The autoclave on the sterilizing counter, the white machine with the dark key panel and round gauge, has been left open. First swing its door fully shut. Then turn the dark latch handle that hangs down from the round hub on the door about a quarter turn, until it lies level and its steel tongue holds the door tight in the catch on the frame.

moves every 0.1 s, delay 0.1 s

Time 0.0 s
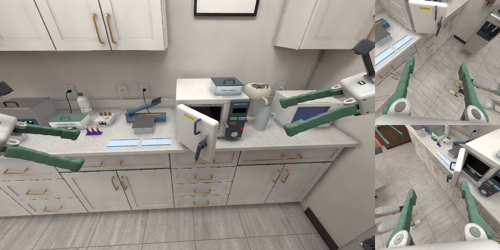C533 R567552341427558536540492591124e663545264 L428570328561566543556501417124e334544244

hold
R497505503500502501500
R493514508501506503500
R487524514501511505500
R482531518501515507500
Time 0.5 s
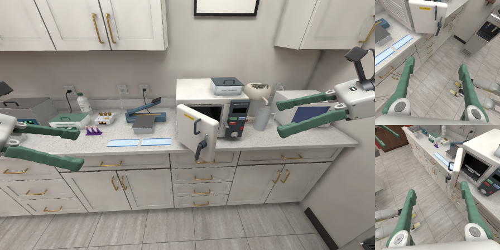C533 R564558345429555543548493588124e663548262 L428570328561566543556501418124e334544244

R479536520501517508500
R477538521500517509500
R475538521500517509500
R474538520499517509500
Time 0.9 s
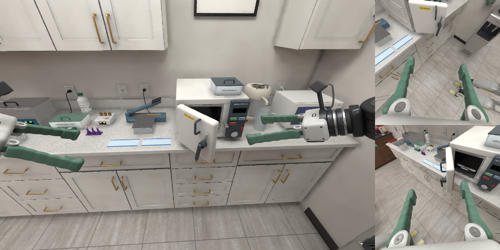C533 R554574354435547560568501573124e662557264 L428570328561567543557501418124e334544244

R473538519499518508500
R473538519499518508487e478534528
R472538519498518508500e473537529
R472537518497518507474e466542530
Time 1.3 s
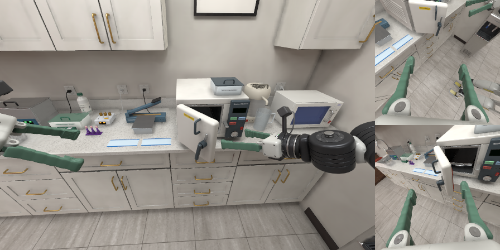C533 R542591362448542574584512552122e652571276 L428570328561567543557501418124e334544244

R473535517497518505500e461544529
R474535516497518504475e457544526
R475532514498518503500e456541521
R478528512498517502500e459533517
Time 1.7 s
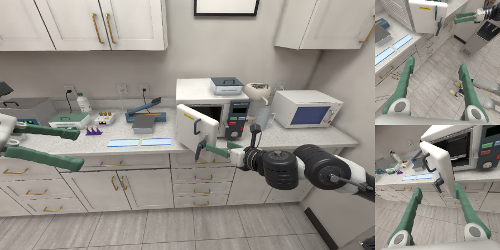C533 R530606370466542584594520528085e635590288 L428570328561567543557501418124e334544244

R481525510498516502487e465514521
R482524509498516501500e467495530
R483524509498516500482e464484536
R483524510498516499500e457482537
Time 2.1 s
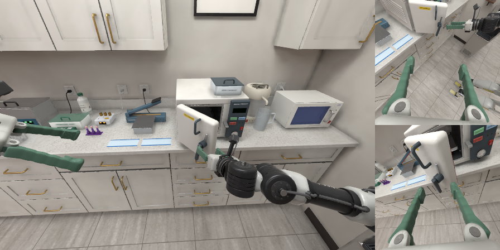C533 R522617374486545588597523504065e619591299 L428570328561567543557501418124e334544244

R483524511498518498500e449490532
R482523510498519498500
R483522508498519498500
R485521506498517498500
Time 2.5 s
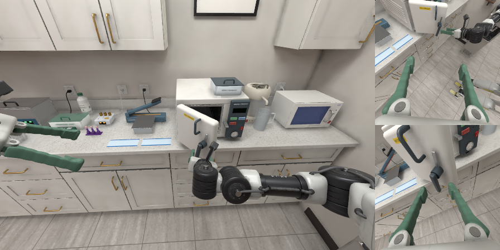C533 R515627378512547587595520477060e596590310 L428570328561567543557501418124e334544244

R487518505499515497500
R491514504499512498500
R494509503500508499500
R496505502500505499500
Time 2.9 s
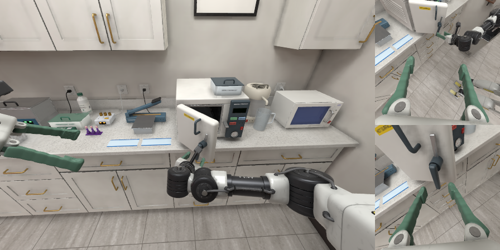C533 R511634380529547583590517459060e579593311 L428570328561567543557501418124e334544244

hold
R500501500
hold
hold
R503506510500500500495
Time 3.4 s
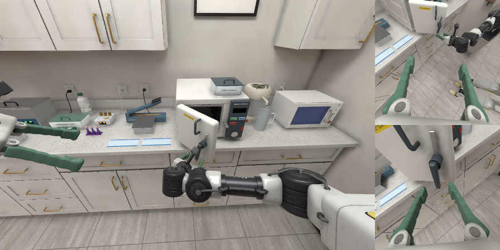C533 R510634381531547583589516457060e577593311 L428570328561567543557501418124e334544244

R507512521500500500488
R511516527
R511516528500500500480
R509513523
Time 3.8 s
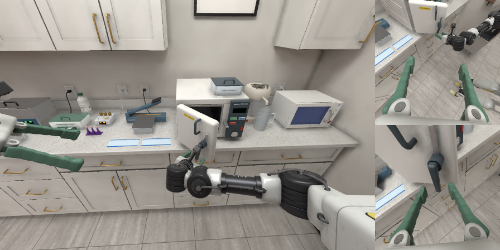C533 R514640390531547582589516457060e577594311 L428570328561567543557501418124e334544244

R506509516
R503504509
hold
R500500500
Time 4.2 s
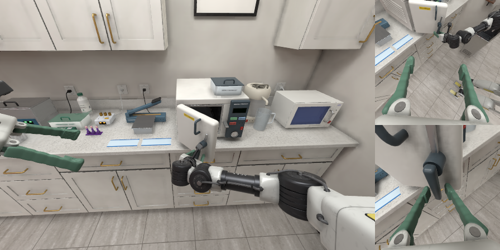C533 R516643396531547582589516457040e577594311 L428570328561566543557501418124e334544244

R500500500500500500460
R500500500
hold
hold
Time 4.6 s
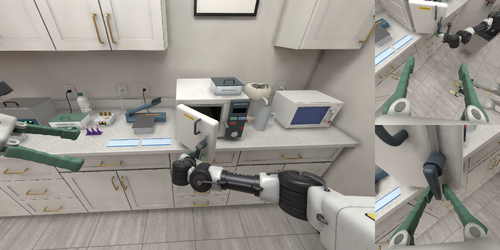C533 R516643396531547582589516457022e577594311 L428570328561566543557501418124e334544244

hold
hold
hold
hold
R510500506500496500500
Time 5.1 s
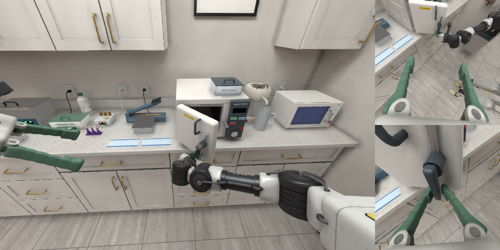C533 R516643396531547582589516457021e577594311 L428570328561567543557501418124e334544244

R522500514500491501500
R534500525499487501500
R539500533499485500500
R539500538500483500500
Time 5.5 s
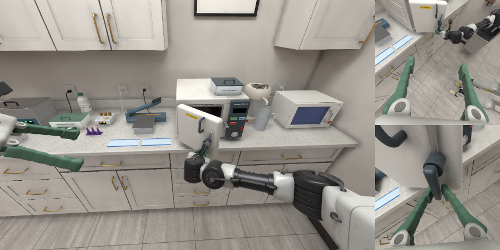C533 R526643404518549585594517470021e595593309 L428570328561566543557501418124e334544244

R535500541500483500500e540490493
R530500544500483500500
R525500545500483500500
R520500540500486500500
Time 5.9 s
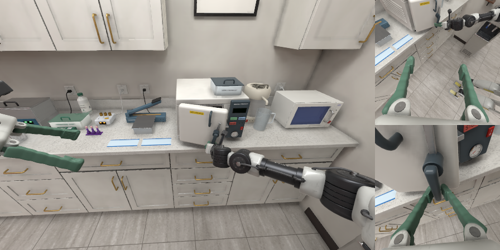C533 R540643422495550587598517496020e607588308 L428570328561566543557501418124e334544244

R514500532500490500500
R509500522500493500500
R505500513500496501500
R502500506500500504500
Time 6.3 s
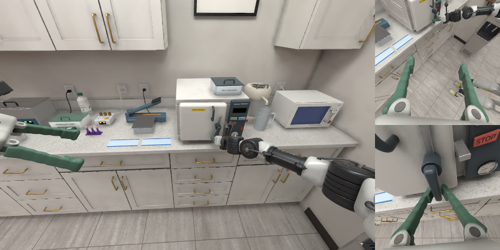C533 R544643435481550584598517512019e605584310 L428570328561567543557501418124e334544244

R498499501500502508500
R494498501499501514500
R491496501499501518500
R490495501499501520500
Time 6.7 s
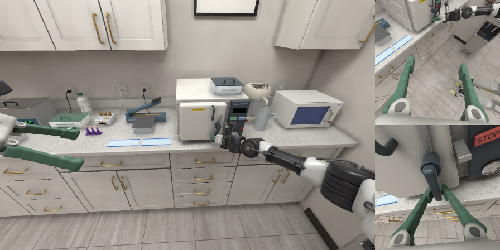C533 R542642435475548584594531511019e606587309 L428570328561566543557501418124e334544244

R489494500499501520500
R490493500499501520500
R490492500498501520500
R491491500498501520500
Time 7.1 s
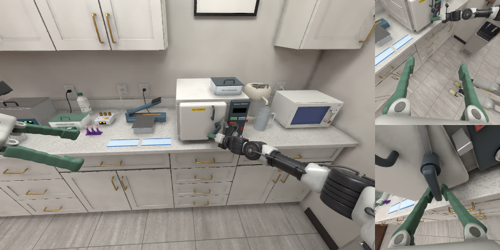C533 R537640435462540584582556510019e606592306 L428570328561566543557501418124e334544244

R492490500499501520500
R492490500499501520500
R493489500498501520500
R494488500498501520500
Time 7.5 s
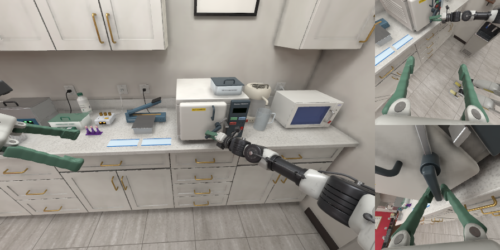C533 R533636435452529583562578509019e604596303 L428570328561566543557501418124e334544244

R495488500498501520500
R496487500498501520500
R497487500498502520500
R498487500498502520500
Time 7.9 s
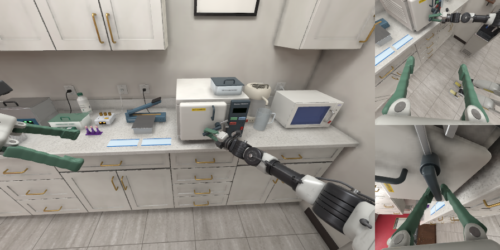C533 R530631434446516583537593506019e601601301 L428570328561566543557501418124e334544244

R499486500498501519500
R500486501498501519500
R501486501498501519500
R502489501498501516500
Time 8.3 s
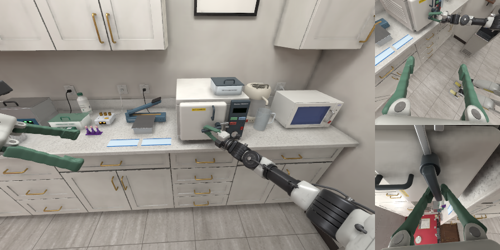C533 R529626434445501583509600504019e597606299 L428570328561566543557501418124e334544244

R503492501499501511500
R503495501499501506500
hold
hold
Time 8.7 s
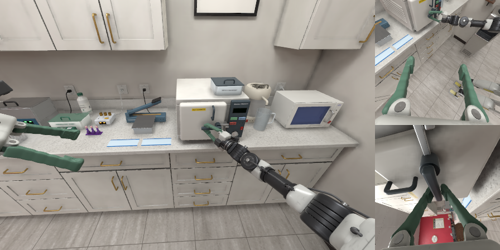C533 R529624434445495583496600503019e595607298 L428570328561566543557501418124e334544244

R503497501500500501517
hold
hold
hold
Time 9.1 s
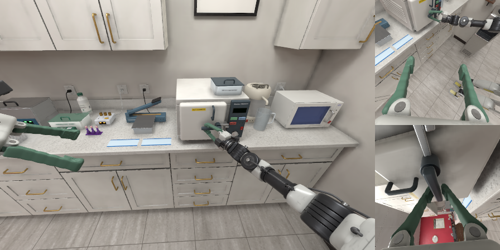C533 R530623435445495584495600503033e596607299 L428570328561566543557501418124e334544244

hold
hold
R502501494500500500514
R506502485
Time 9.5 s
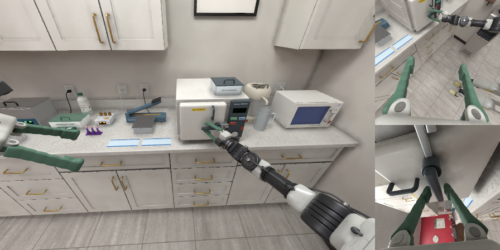C533 R529623434445495583495600503039e597608298 L428570328561566543557501418124e334544244

R512502473499501499540
R516499462498501498540
R517496455498502498540
R513492453498503498540
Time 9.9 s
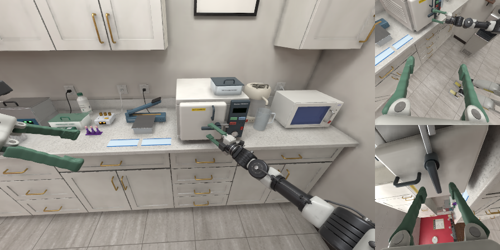C533 R535623421447498585497600500078e612613285 L428570328561566543556501417124e334544244

R508491456497504498539
R503491463496504498500e525500477
R501493474497503499500
R500497488
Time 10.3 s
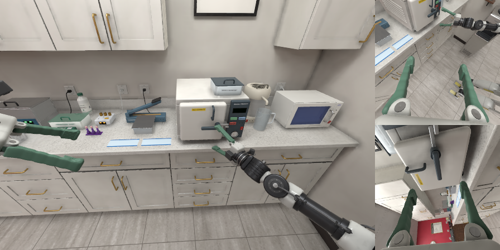C533 R538620403452505588501600495124e623614274 L428570328561566543556501417124e334544244

R499500497
hold
hold
hold
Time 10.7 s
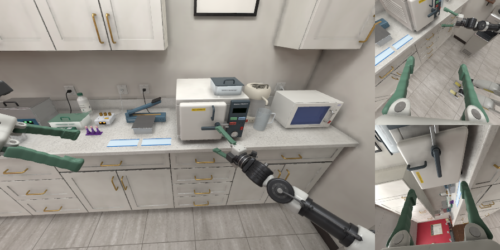C533 R538619401453505588500600495124e624614273 L428570328561567543557501418124e334544244

R500500500
hold
hold
hold
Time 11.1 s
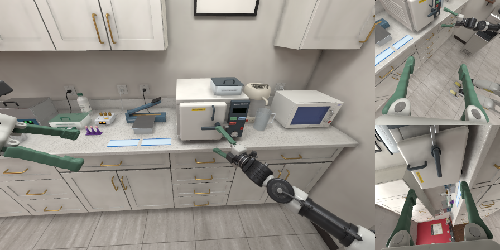C533 R538619401453505588500600495124e624614273 L428570328561566543557501418124e334544244

hold
hold
hold
hold
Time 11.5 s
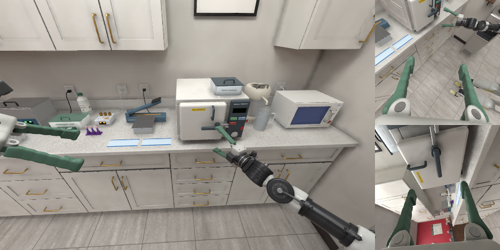C533 R538619401453505588500600495124e624614273 L428570328561566543557501418124e334544244

done
